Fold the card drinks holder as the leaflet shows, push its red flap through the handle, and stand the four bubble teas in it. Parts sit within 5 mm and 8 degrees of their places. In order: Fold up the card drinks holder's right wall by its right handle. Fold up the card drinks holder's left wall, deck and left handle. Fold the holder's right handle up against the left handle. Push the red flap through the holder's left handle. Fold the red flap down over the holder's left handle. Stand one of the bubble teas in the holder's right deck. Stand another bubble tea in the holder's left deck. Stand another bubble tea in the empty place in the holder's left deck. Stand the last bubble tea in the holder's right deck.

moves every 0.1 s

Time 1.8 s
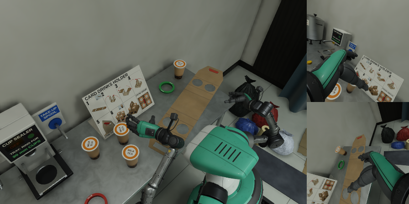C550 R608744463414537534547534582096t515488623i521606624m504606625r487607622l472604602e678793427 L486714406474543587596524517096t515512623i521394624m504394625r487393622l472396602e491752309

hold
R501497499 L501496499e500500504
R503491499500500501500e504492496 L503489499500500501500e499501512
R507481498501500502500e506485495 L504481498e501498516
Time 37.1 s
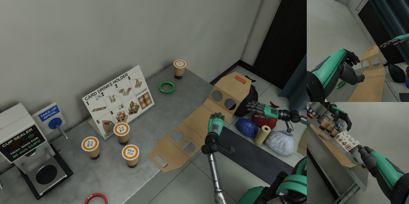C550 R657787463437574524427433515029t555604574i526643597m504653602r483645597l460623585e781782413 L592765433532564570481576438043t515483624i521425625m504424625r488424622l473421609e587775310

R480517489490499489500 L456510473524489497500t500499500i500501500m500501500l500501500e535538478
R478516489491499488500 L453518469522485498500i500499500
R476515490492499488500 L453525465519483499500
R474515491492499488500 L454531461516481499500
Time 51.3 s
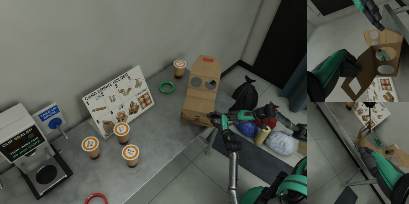C550 R631791448493600502407493535030t557603575i527642598m504653602r482645597l460623585e727793437 L580758438428531562445530422000t522455623i522443626m504453623r488453620l473450609e599790318

Rt522453530i496479519m500482515r502490510l502497504 Lt496472484i502521491m501506497
Rt501424544i495471522m500467520r503478518l506491510 Lm500504498
Rt457409540i496472517m499467516r504473518l508489512 Lt491471484i493524488
Rt445427522m500471509l508488511 Lt493472484i498523489m501507496
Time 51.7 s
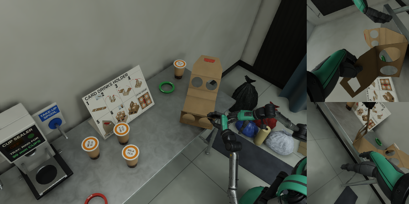C550 R631791448493600502407493535081t551518624i522611622m504618623r486620616l467613596e727793437 L580758438428531562445530422000t521455623i521444626m504452624r488453620l473450609e599791318

Rt457456505r502483507
Rt480480497m500492501r501489504l503494504 Lt492473484i499522489
Rl502496503
Rt493497499
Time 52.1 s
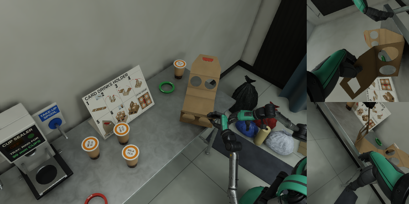C550 R631791448493600502407493535096t520488623i521606624m504606625r487607621l471606601e727793437 L580758438428531562445530422000t520455623i520443626m503452624r488453620l473450609e599790318

Lt492473485
R499499499500496502500t496509501i500490501m500495500r500495500l501496502
R496498496499488506500t499512501i500484501m500489500r500490500l501493504 Lt491473485
R494496493498481511500t500512501i500484501m500487500r500488500l500492504
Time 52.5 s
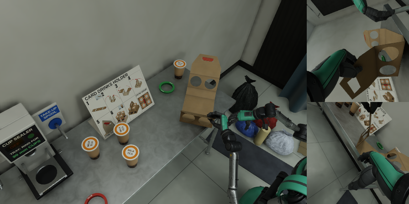C550 R630791447488599500404488524084t515497624i521594625m504599625r488600622l472600605e728794437 L580758438428531562445530422000t520455623i520443626m503452624r488453620l473450609e599790318

R494494494498479515500t500512500i500486500m500487500r500488500 Lt490473484i499523489
R495491496500480517500t500513500i500486500m500488500r500488500l500492503
R497488500501482519500t500513500i500488500m500488500r500488500l500493503
R499486504503485522500t500511500i500494500m500488500r500488500l501489502 Lt489473484
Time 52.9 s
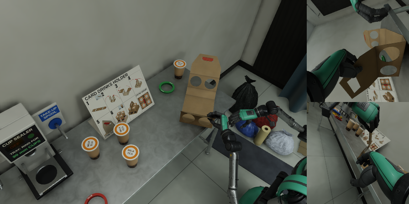C550 R627786446463593495407463497054t515512624i521578625m504583625r488584622l472591609e736795435 L580758438428531562445530422000t520455623i521444626m503452624r488453620l473450609e599790318

R501484509504489524500t500504500i500497500m500495500r500495500
R504483515505493525500t500503500m500495500r500495500l500493500 Lt488473484
R508482520506498525500t500499500i500500501m500500501r500497500l500495500e517508480
R513482526508502524500t500509499i500495500m500497500l500495500e515510476
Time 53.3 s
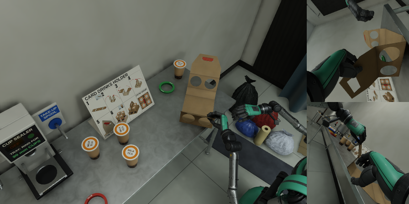C550 R629778453433574499427433486048t515515624i521577626m504578626r488578622l473581609e744797429 L580758438428531562445530422000t520455623i521444626m503452624r488453620l473450609e599790318

R517483530509506524500t500502500i500499500l500497500e512511473
R521485535509510522500t500508499i500496499m500496499r500499500e508512470
R526487538509513520500t500498500i500502500m500499500
R531489540509516518500
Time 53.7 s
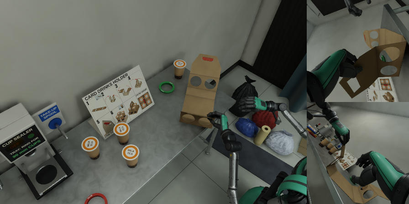C550 R638771469415549519448416486040t515520624i521574625m504576625r488577622l473579609e748802417 L580758438428531562445530422000t520455623i521444626m503452624r488453620l473450609e599790318

R536493542509519516500
R541496543509521513500
R545500542508523510500
R540502534506520507500e500504478
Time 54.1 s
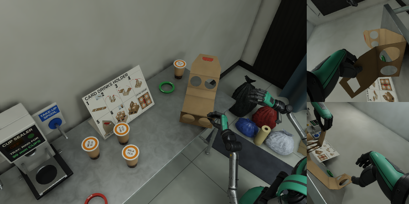C550 R657769488419530550460409490043t515518624i521576625m504576625r488577622l473579609e745806403 L580758438428531562445530422000t520455623i521444626m503452624r488453620l473450609e599790318

R522502519503511503500e505500491
R506500506501504501500e503499499 Lt488474485i498524488
hold
hold
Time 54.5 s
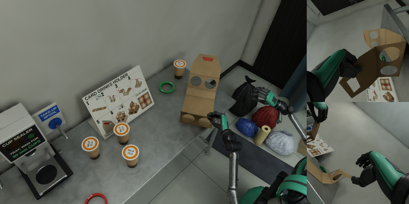C550 R660769491422527556461408491043t515518624i521576625m504576625r488577622l473579609e746806401 L580759438428531562445530422000t519455623i520444626m503451624r488453620l473450609e599791318

L495500495500503500500
L489500490500507500500
L481500484500511500500
L477499482500513500500
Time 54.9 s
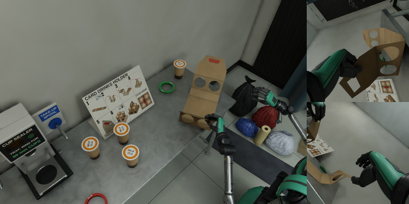C550 R660769491422527556461408491043t515518624i521576625m504576625r488577622l473579609e746806400 L575759434436531570437529428000t519455623i520444626m503451624r488453620l473450609e593784309

L478499484500512499500e472449461
L483499488500510499500e478451471
L485500490500508500500e484456478
L484500490500507500500e491469485
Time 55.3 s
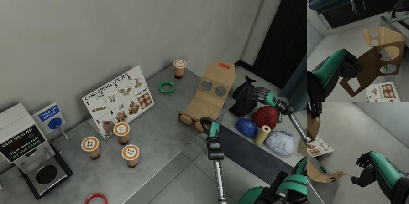C550 R660769491422527556461408491043t515518624i521576625m504576625r488577622l473579609e746806400 L568759429446531578427529438000t519455623i520444626m503451624r488453620l473450609e584764296

L480500489499508499500
L478500488500512499500
L477499487501515500500
L478499488501514500500
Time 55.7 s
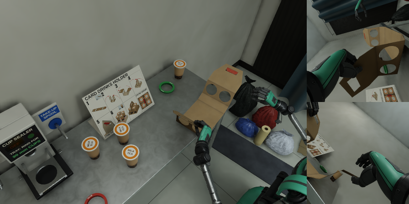C550 R660769491422527556461408491043t515518624i521576625m504576625r488577622l473579609e746806400 L559759424460531586418530451000t519455623i520444626m503451624r488453620l473450609e585766296

L482498491500512500500t488475486i499525488r500501500
L488499495500508500500
L493499498500505500500
hold
